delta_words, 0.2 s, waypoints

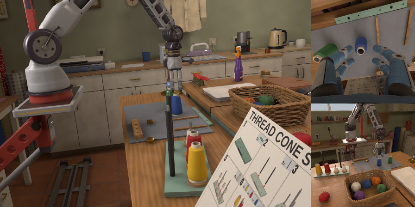R 74 309 1357, 0 100 0, -3 0 -100, 47, tips 19 -32 147, 18 31 147, -18 32 146, -18 -32 147. Base. Camera 458, -2 27 96, 100 8 0

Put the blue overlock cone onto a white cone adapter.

R down 7 away 6 tipaway 0 open 1t500499500i500500500m500500500r500500500 B500500500
